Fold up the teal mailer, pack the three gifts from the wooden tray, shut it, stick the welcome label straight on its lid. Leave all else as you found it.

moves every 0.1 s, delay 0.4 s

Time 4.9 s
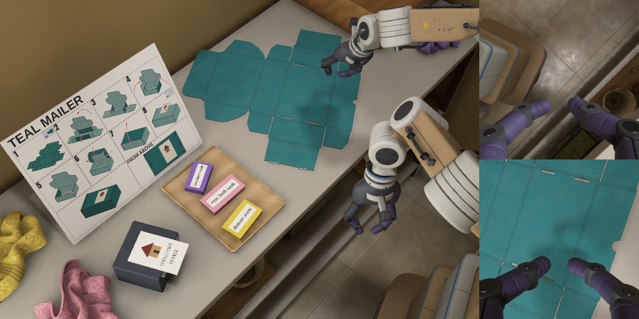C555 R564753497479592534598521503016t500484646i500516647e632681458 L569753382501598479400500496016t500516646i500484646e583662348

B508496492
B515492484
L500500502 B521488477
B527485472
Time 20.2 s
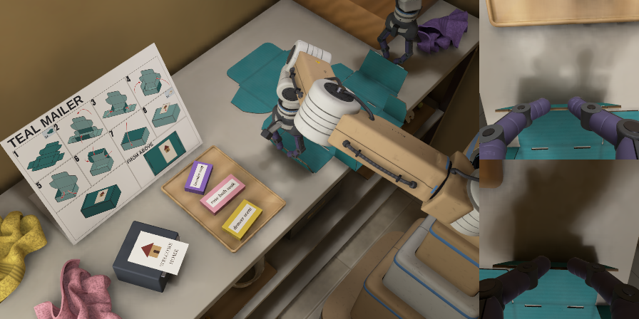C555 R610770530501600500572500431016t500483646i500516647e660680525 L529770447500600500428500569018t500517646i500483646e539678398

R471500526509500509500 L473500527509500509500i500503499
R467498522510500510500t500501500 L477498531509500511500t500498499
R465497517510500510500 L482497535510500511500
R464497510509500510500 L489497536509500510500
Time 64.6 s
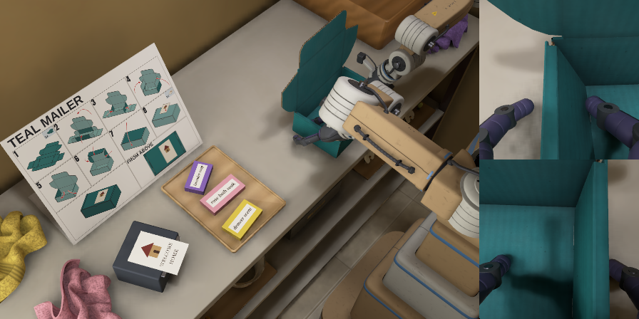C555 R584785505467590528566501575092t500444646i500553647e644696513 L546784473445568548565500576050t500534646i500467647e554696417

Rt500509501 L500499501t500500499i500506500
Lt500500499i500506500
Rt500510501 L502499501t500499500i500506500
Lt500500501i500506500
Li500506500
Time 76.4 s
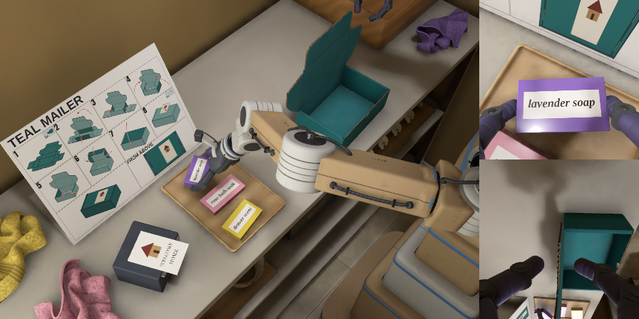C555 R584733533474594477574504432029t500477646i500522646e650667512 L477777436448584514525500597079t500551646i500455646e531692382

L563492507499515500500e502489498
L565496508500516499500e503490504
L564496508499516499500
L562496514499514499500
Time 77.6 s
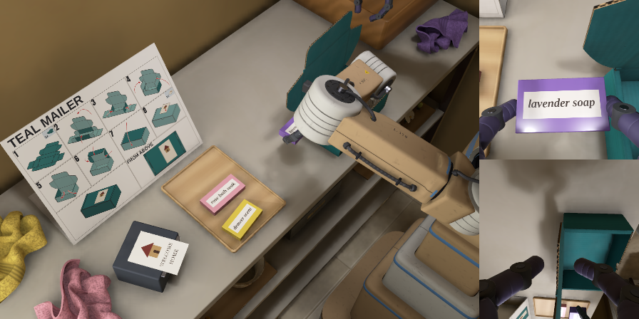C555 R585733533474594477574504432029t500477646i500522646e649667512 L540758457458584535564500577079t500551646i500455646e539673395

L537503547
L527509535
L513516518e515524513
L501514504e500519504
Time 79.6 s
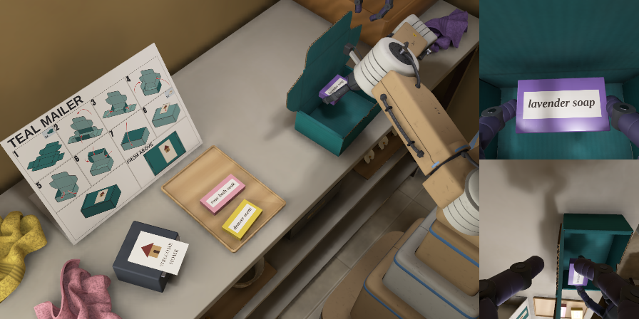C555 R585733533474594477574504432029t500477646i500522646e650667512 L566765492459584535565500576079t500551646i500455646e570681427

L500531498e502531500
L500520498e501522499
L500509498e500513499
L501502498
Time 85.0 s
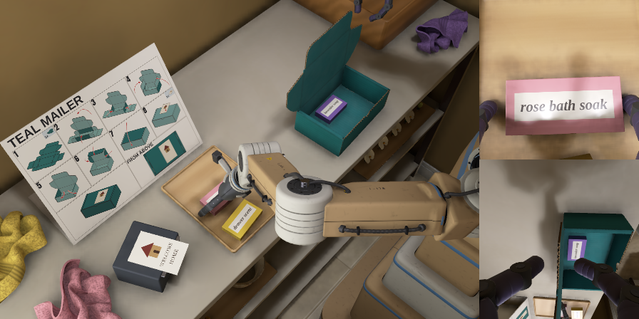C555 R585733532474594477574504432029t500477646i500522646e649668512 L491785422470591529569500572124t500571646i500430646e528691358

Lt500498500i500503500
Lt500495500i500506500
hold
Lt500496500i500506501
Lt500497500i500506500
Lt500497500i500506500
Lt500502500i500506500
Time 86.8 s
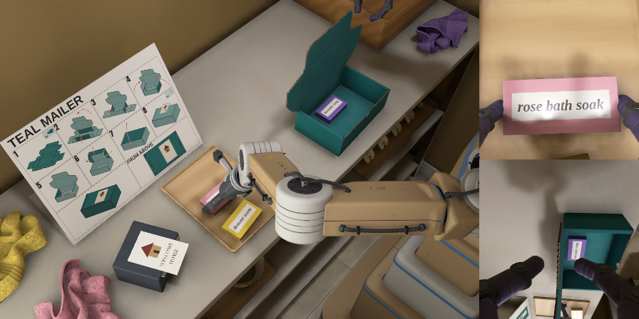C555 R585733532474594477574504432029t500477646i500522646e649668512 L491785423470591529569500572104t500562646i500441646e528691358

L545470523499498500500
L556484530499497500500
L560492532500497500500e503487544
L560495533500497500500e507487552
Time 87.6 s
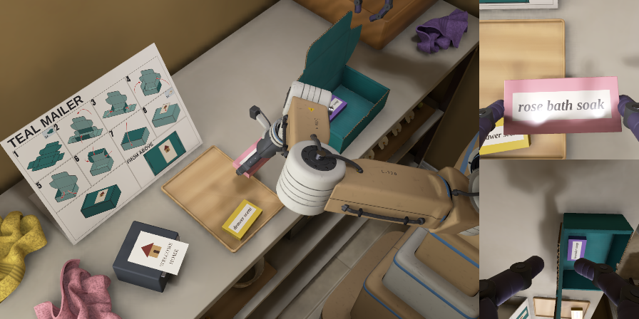C555 R585733533474594477574504432029t500477646i500522646e649667512 L515759435468590529567500575104t500563646i500442647e530676366

L552498541e538492555
L552498541e540500550
L552497541e541509546
L552499541
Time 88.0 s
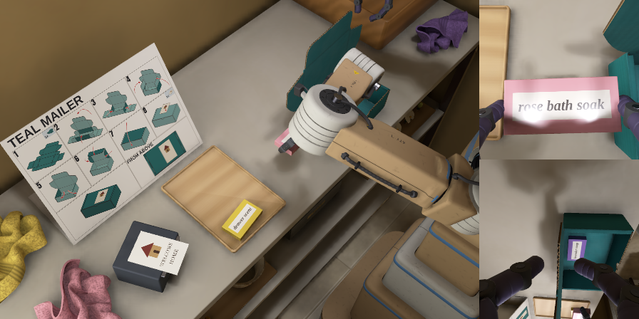C555 R585733533474594477574504432029t500477646i500522646e649667512 L540758452468591527565500576104t500563646i500442647e538671392

L551503540
L537510529
L517517514
L504514504e504516506
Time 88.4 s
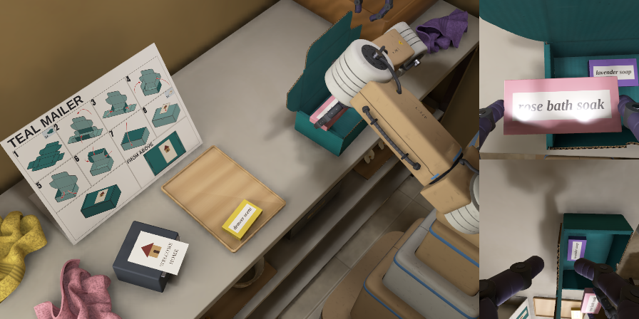C555 R585733533474594477574504432029t500477646i500522646e649667512 L562758470468591527565500576104t500563646i500442647e556670415

L499505500
L499500498
L500498498501500500500
hold
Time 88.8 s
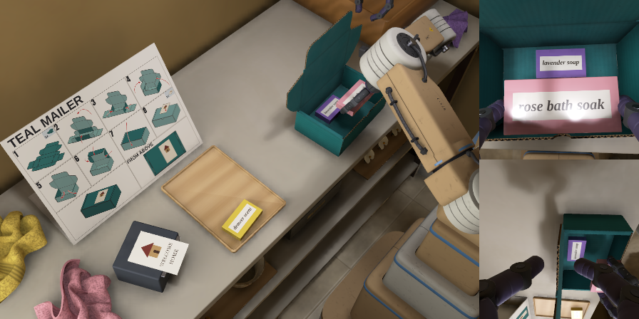C555 R585733533474594477574504432029t500477646i500522646e649667512 L578762483468591526565501576104t500563646i500442647e572676426

hold
L500499498
hold
L499500496
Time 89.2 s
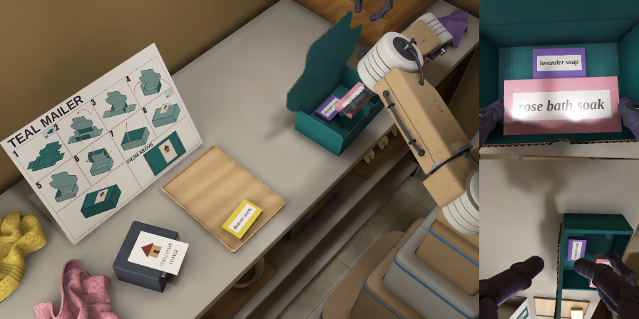C555 R585733533474594477574504432029t500477646i500522646e649667512 L578764484468591527565500576104t500563646i500442647e571678427

hold
hold
hold
L499507500
L498516502
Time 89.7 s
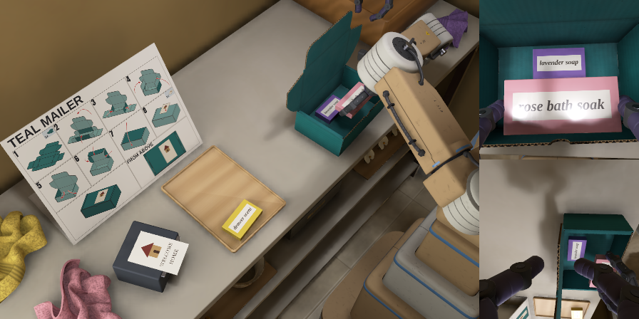C555 R585733533474594477574504432029t500477646i500522646e649667512 L577764483468591528565500576104t500563646i500442647e571678426

L499525501e500524504
L500530499e499528503
Re497503499 L500533498e499531502
L500531498e500531501
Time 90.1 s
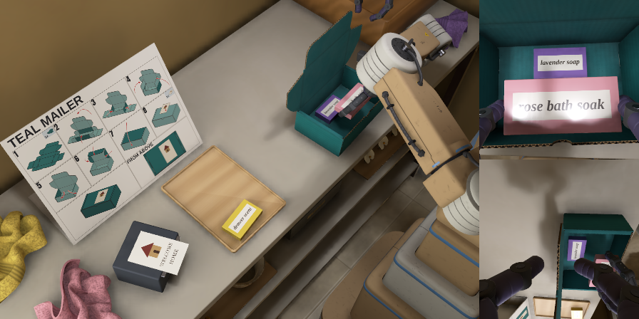C555 R585733533474594477574504432029t500477646i500522646e649667512 L577766483468591528565500576104t500563646i500442647e571679427

Re498501499 L500521498e499522501
L500509498e499512499
L500502498e499505499
Lt500484502i500523500e500503500
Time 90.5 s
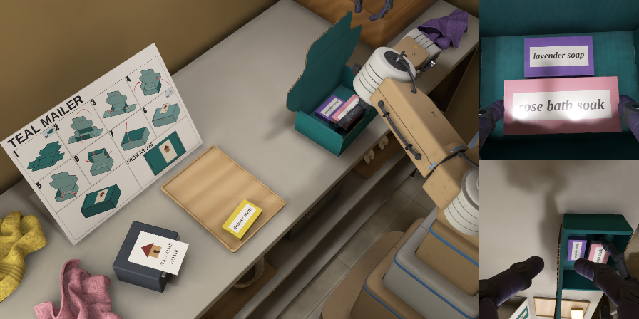C555 R585733533474594477574504432029t500477646i500522646e649667512 L577779484468591527565500576104t500563646i500442647e571690428

hold
hold
Lt500488502i500517501
Lt500496501i500506501
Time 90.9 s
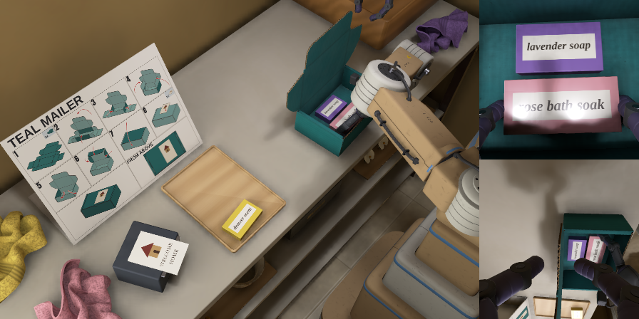C555 R585733533474594477574504432029t500477646i500522646e650667512 L577785484468591527565500576104t500563646i500442647e571696428

L501498498t500501500i500499500
L501494498t500503500i500497500
L500480497t500505500i500495500
L501464497t500506500i500491500
L500448495t500502500i500494500e497456496
L495442490t500499500e498440491
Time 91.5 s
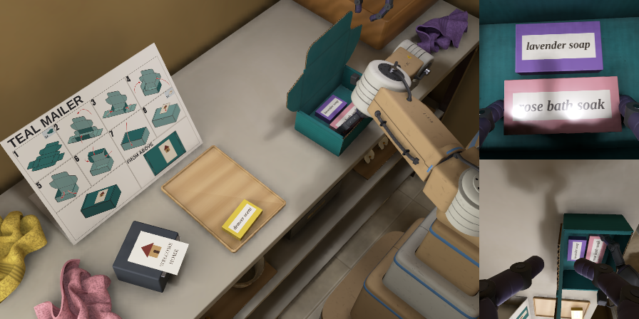C555 R585733533474594477574504432029t500477646i500522646e649667512 L577785484468591527565500576107t500564646i500441646e571696428

L477456476498500499500e481450479
L459476463e461471467
L449490457498499498500
L447496455497499497500
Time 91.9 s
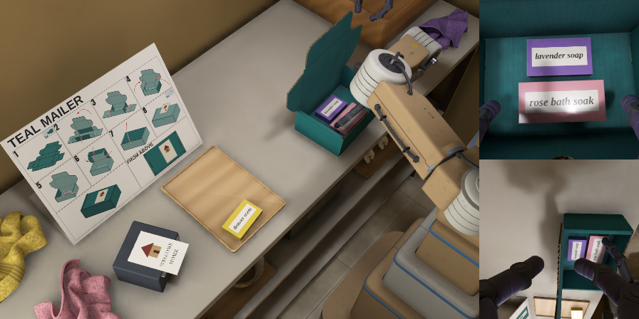C555 R585733533474594477574504432029t500477646i500522646e650667512 L577771483468591528565499576121t500570646i500432646e569685427

L448498456497500497500
L448497455498500498500
L450497456498500499500
L449499455498499498500
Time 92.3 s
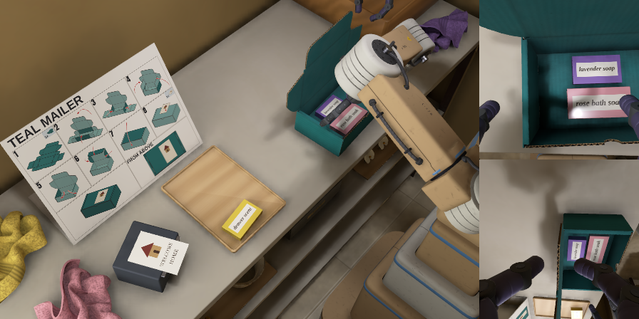C555 R585733533474594477574504432029t500477646i500522646e649667512 L562759470470591527565499576119t500568646i500432646e555670414

L455503453498498498500
L459507449
L462509448499497500500
L464511444499495500500
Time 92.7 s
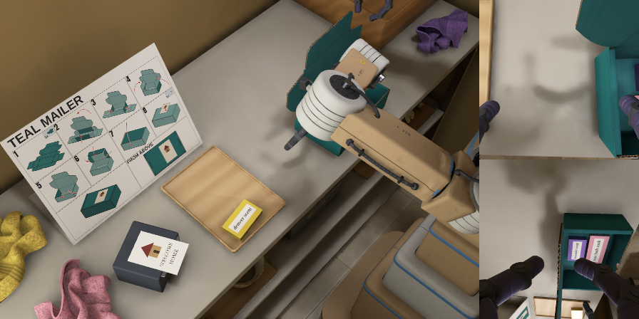C555 R585733533474594477574504432029t500477646i500522646e650667512 L539758451473593524565499576119t500568646i500432646e538670391

L466511445500495501500
L467511448500496501500
L475509459500497500500
L484505473500498500500
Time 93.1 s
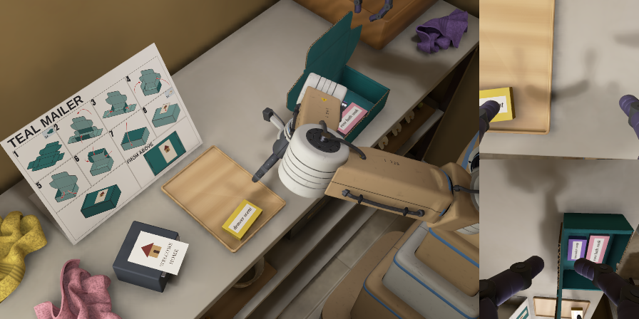C555 R585733533474594477574504432029t500477646i500522646e650667512 L520762430474594522563499578119t500568646i500432646e530674366

L493501487
L499499496499499501500
hold
hold
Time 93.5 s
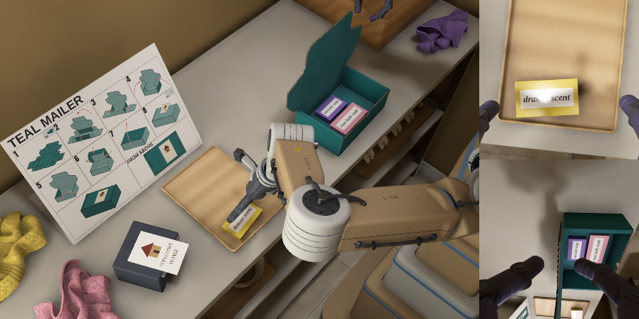C555 R585733532474594477574504432029t500477646i500522646e649667512 L505767408473594521558499581119t500568646i500432646e531681344

hold
hold
L502498501
L503497502
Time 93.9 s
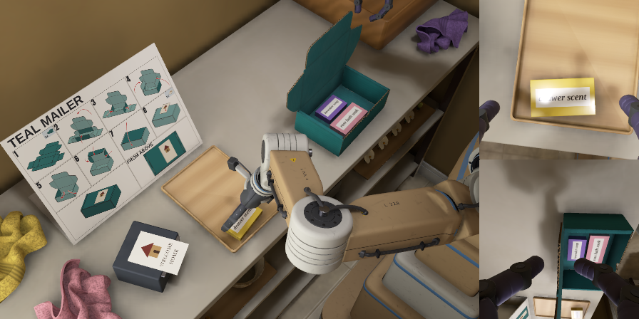C555 R585733533474594477574504432029t500477646i500522646e649667512 L503768405472594520557500582119t500568646i500432646e531682341

hold
hold
hold
L502508500t500498500i500503501
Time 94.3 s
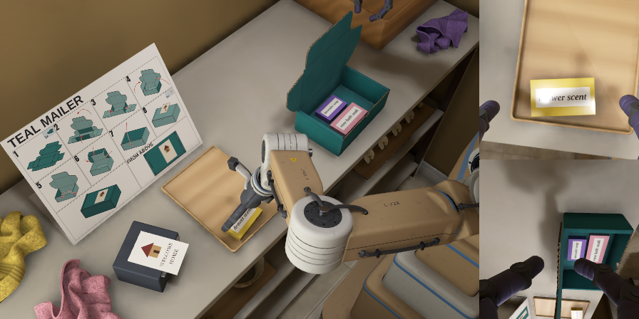C555 R585733532474594477574504432029t500477646i500522646e649667512 L503768405472594520557500582119t500568646i500432646e531682342

L501520501t500493501i500510502
L501529501t500497501i500503501
L501533500t500494501i500509501
L502528500t500499499i500500499
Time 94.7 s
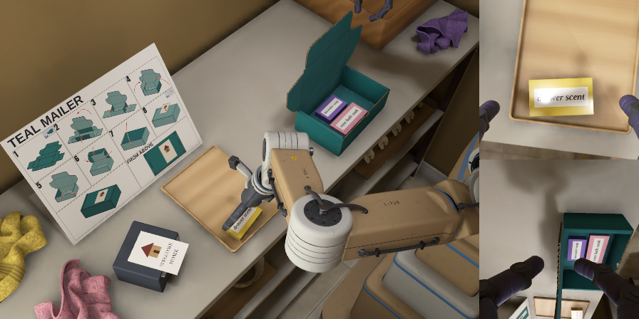C555 R585733532474594477574504432029t500477646i500522646e649667512 L504767405472594519557500582119t500568646i500432646e531682342

L502518500t500499500i500504500
L502507499t500501499i500497499
hold
Li500497499
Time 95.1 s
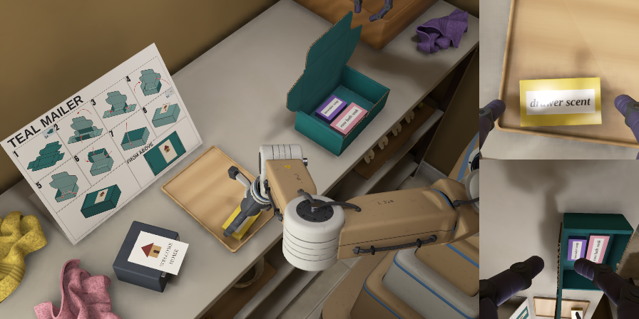C555 R585733533474594477574504432029t500477646i500522646e649667512 L503780405473594519557500582108t500563647i500439648e530687345

Li500497499
L501499500t500494500i500504500
Li500505500
Li500506500
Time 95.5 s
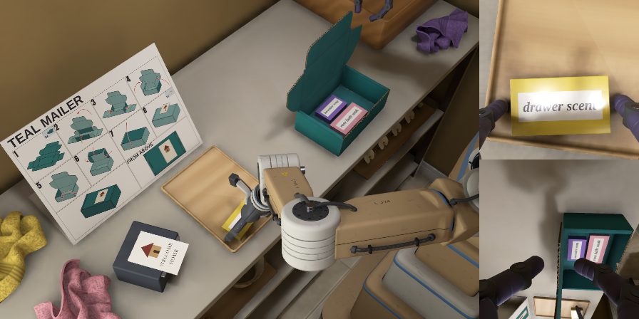C555 R585733532474594477574504432029t500477646i500522646e649667512 L504785405472594519557500582105t500562646i500440647e529690346

Li500506500
Li500506500
Lt500498500i500507500
Lt500497500i500507501
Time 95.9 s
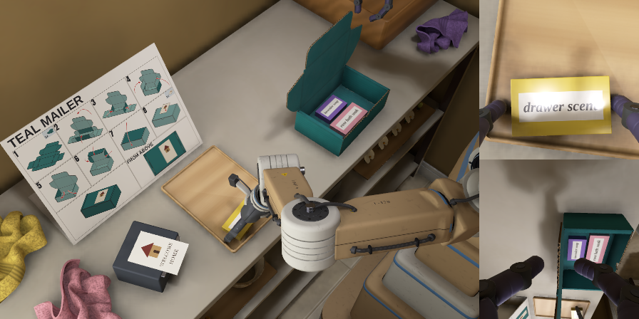C555 R585733532474594477574504432029t500477646i500522646e649667512 L503785405472594519557500582102t500558646i500440646e530690346

Lt500497500i500507501
Lt500499500i500505501
Lt500494501i500514501
Lt500488501i500522500
Lt500486500i500524499
Lt500485500i500524499
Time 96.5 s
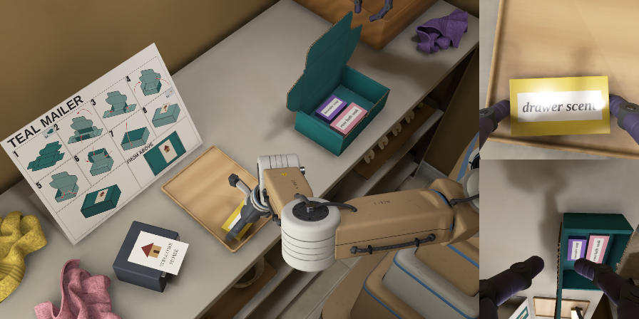C555 R585733532474594477574504432029t500477646i500522646e649667512 L503785405472594519557500582092t500555646i500446646e530690346

Li500524499
Le499497505
L502498500e499493506
L502487500e501492499
L502471500e502493493
L503454503
L506445507500501500500
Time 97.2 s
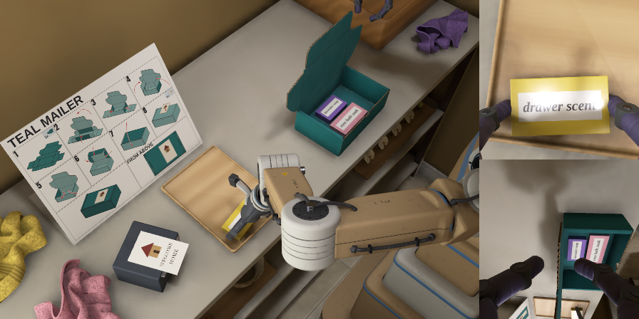C555 R585733532474594477574504432029t500477646i500522646e649667512 L503785405472594519557500582089t500554646i500448646e529689346

L515453520
L525468536499502500500
L531482546499504500500
L534491550500504500500
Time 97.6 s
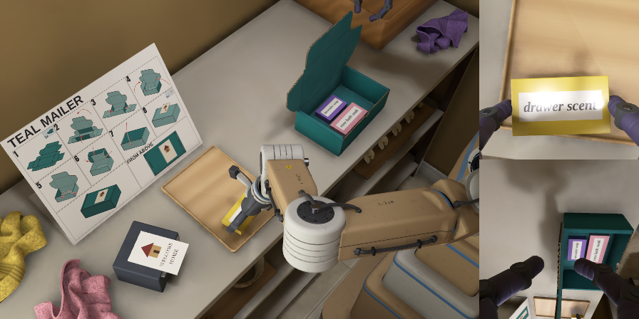C555 R585733532474594477574504432029t500477646i500522646e649667512 L504774406472594520557500582088t500554646i500449647e530684343

L535495551500504499500e503487556
L536496551500503500500e508487559
L538496549500503500500e512492557
L541497548e516496555
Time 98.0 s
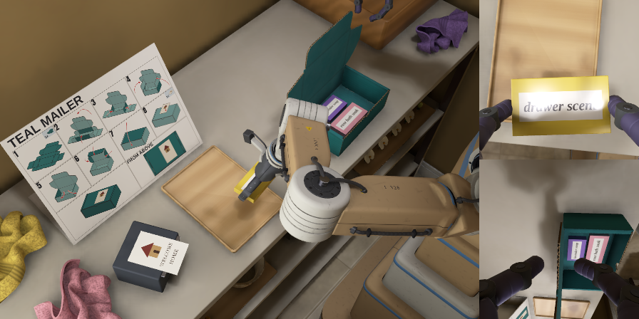C555 R585733533474594477574504432029t500477646i500522646e649667512 L513759419473594521560500580088t500554646i500449647e530676355

L541497544e520498552
L542497544e524500551
L543498543e528501548
L544498543501501500500
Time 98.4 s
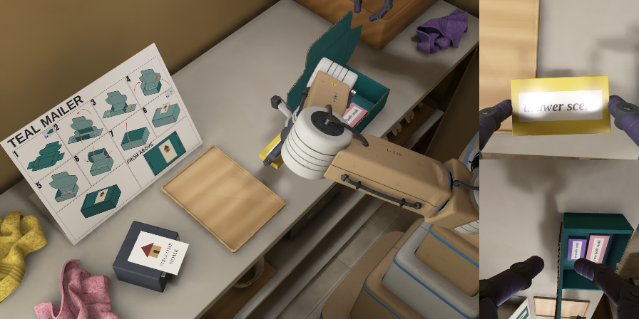C555 R585733533474594477574504432029t500477646i500522646e649667512 L528758442474594522564500577088t500554646i500449647e533671380

L543498542
L543498542
L542500542
L541504541
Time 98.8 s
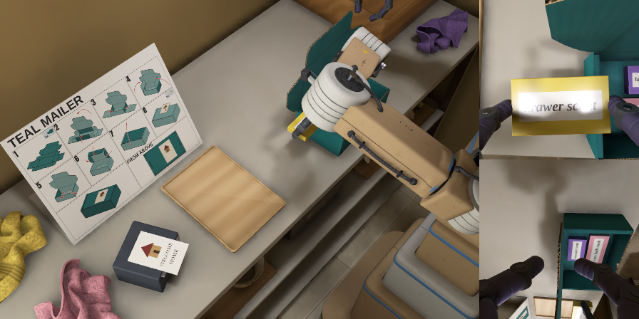C555 R585733533474594477574504432029t500477646i500522646e649667512 L546758461474594521564500577088t500554646i500449647e544671402

L528511529
L511516513e515521513
L501513502e502517505
Le498509501
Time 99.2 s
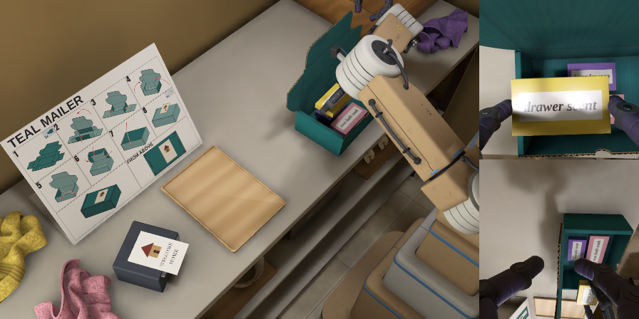C555 R585733533474594477574504432029t500477646i500522646e649667512 L565758480475594522565500576088t500554646i500449647e562673420

L499499498
hold
L501499498
L499508498
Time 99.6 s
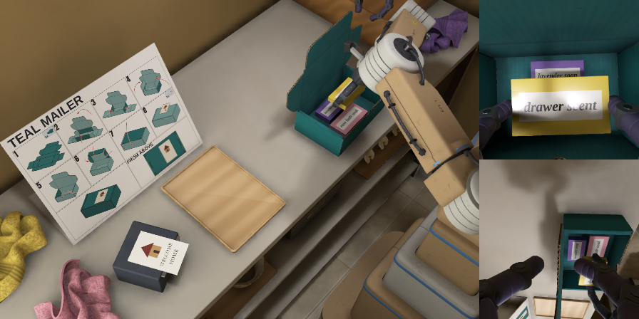C555 R585733533474594477574504432029t500477646i500522646e649667512 L572764489474594522565500576088t500554646i500449647e571680427

L497519499
L498530499e501527504
L500536498e501533504
L500529498e501529502
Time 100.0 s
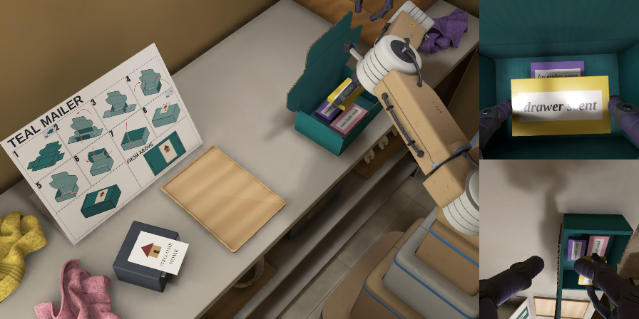C555 R585733533474594477574504432029t500477646i500522646e649667512 L572764489474594522565500576088t500554646i500449647e571680427

L500514498e500519501
L500504497e500508501
hold
L500499498
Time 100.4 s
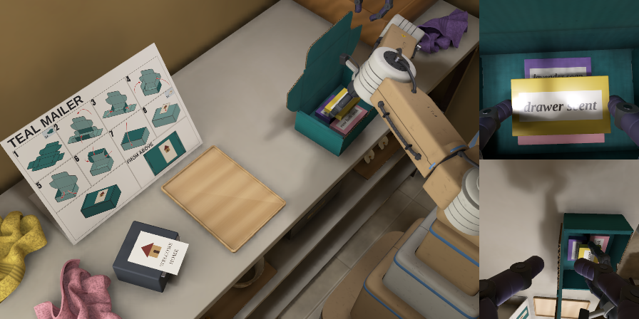C555 R585733533474594477574504432029t500477646i500522646e649667512 L572777489475594522565500576088t500554646i500449647e571690428

hold
Lt500487500i500519499
Lt500495500i500508500
L500498498t500501500i500499500
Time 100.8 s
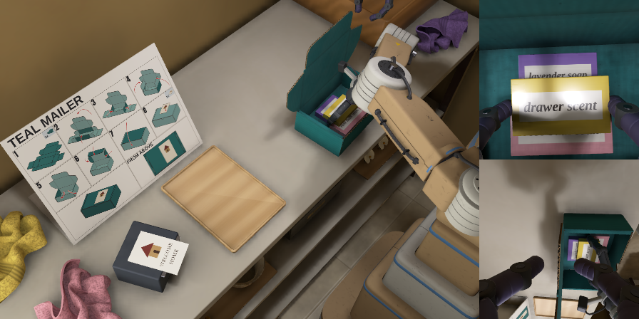C555 R585733533474594477574504432029t500477646i500522646e649667512 L571781489474594522565500576088t500554646i500449647e571694428

L500497498t500503500i500497500
L500496498t500504500i500496500
L501487498t500507500i500492500
L501475497t500504500i500494500
